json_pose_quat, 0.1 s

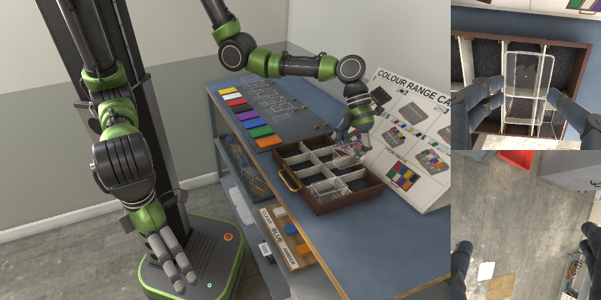R 294 -427 174, 46 -31 -83, 69 -47 56, 126, tips 0 -75 146, 12 74 147, -12 74 147. L 622 91 125, -1 1 -100, 60 -80 -2, 46, tips 0 32 145, 12 -31 147, -12 -31 147. Base. Camera 513 -628 643, -31 73 -60, 94 33 -9
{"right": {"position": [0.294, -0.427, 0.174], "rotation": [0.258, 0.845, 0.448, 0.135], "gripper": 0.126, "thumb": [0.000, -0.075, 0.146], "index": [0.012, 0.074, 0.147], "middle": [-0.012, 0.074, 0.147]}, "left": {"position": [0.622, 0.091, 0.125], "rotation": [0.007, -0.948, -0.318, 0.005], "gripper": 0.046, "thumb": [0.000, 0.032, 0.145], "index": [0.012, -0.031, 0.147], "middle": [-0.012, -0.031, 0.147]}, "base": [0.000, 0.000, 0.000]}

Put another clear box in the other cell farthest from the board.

{"right": {"position": [0.294, -0.427, 0.173]}, "left": {"position": [0.654, 0.048, 0.118], "rotation": [0.004, -0.948, -0.318, 0.003], "gripper": 0.030, "thumb": [0.000, 0.025, 0.144], "index": [0.012, -0.026, 0.146], "middle": [-0.012, -0.025, 0.146]}}
